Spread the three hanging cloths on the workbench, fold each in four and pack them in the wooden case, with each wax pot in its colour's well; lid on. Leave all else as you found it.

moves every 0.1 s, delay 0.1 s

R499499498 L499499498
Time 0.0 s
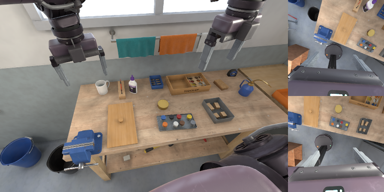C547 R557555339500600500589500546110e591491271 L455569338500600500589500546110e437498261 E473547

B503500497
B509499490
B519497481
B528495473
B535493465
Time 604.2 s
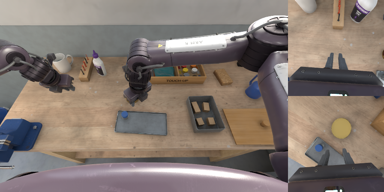C556 R489634331490599510573500569043e565542314 L411629350500594533600500500016e375554263 E500556

R469517477500490500500e468511502
R475525481500492500500
R487527488
R497522496
R501512499500500501500
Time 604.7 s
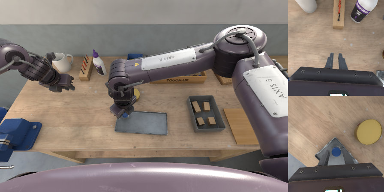C556 R478646323490599509564500577043e554550314 L412629350500594533600500500016e375554263 E500556

R502504499
hold
hold
hold
hold
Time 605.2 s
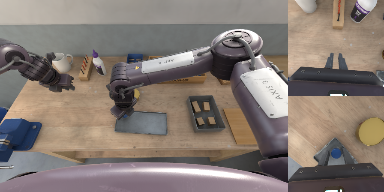C556 R478647323489599509564500577043e554550314 L412629350500594533600500500016e375554263 E500556

hold
R501499500
hold
hold
R501499499
hold
R501499499500500500484
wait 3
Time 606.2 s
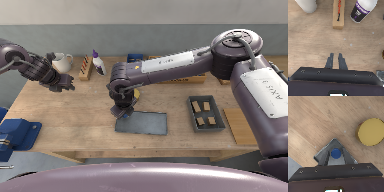C556 R478647323489599509564500577043e554550314 L412629350500594533600500500016e375554263 E500556

hold
hold
hold
R501499499500500500495
R502494499
R502484499
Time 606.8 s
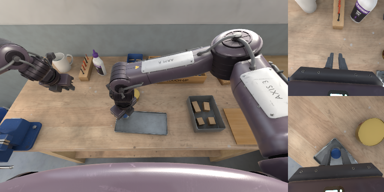C556 R478646323489599509564500577031e554550314 L412629350500594533600500500016e375554263 E500556

R507474502500503500500
R516467508500507500500
R526469514500509500500e524482499
R535477520500511500500e528486498
R539484523500512500500e530489496
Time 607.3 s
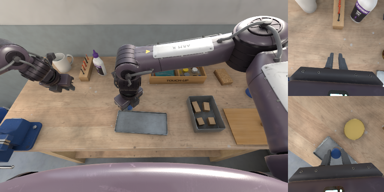C556 R488632329490599510574500567031e565543314 L412630350500594534600500500016e375554263 E500556

R541489523500511500500e527485494
R541492523500511500500e525486493
R540493523500511500500e525492493
R541495523500511500500e524498493
R542496524500511500500e524499492
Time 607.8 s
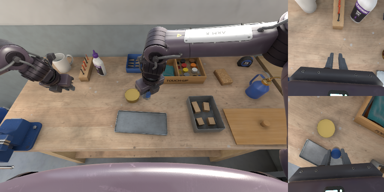C556 R512627344493599512588501548031e581537310 L411629350500594534600500500016e375554263 E500556

R542497524500510500500e521499492
R542497524500510499500
R541497524501510499500
R541497524501510500500
R542497524500510500500
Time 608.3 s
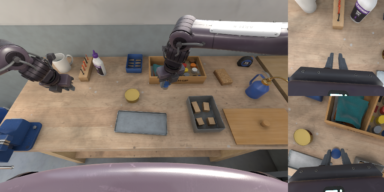C556 R532626357495599513595500532031e593537305 L411629350500594533600500500016e375554262 E500556

R542498523500510500500
R541499523500510500500e507500496
R541500523500509500500e503499498
R540500524501509500500
R541501524501508500500
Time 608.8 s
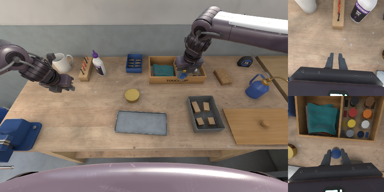C556 R554626371498599514599500514031e597537302 L411629349500594533600500500016e374554262 E500556

R542502523500508500500
R541503523500508500500
R536503520501507499500
R528502515501505499500
R518504510
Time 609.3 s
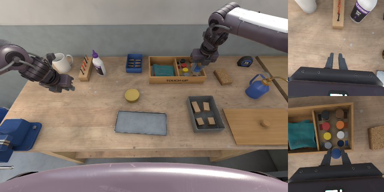C556 R574628383500599514600500501031e596540303 L411629349500594533600500500016e374554262 E500556

R511509506500501500500
R506515502
R502519499
R501519499
R500516499
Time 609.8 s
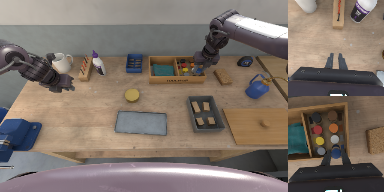C556 R578636385500599514600500500031e593545305 L411629349500594533600500500016e374554262 E500556

R500510498
R501504498
R501500498
hold
hold
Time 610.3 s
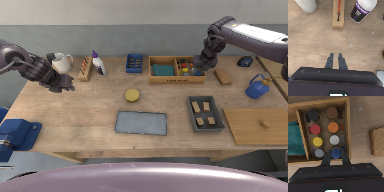C556 R578639385500599514600500500031e593547305 L411629349500594533600500500016e374554262 E500556

hold
R500502500
R500504500
R500506499
R500507498
R500506498
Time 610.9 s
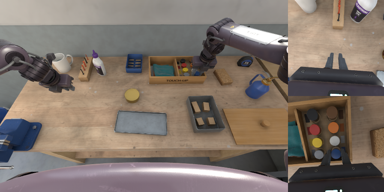C556 R578642385500599514600500500031e592549306 L411629349500594533600500500016e374554262 E500556

R500503499
R501502499
R501502498
hold
R500500498
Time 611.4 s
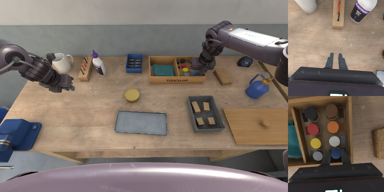C556 R578644385500599514600500500031e592550306 L411629349500594533600500500016e374554262 E500556

hold
hold
R500500498500500500512
hold
hold
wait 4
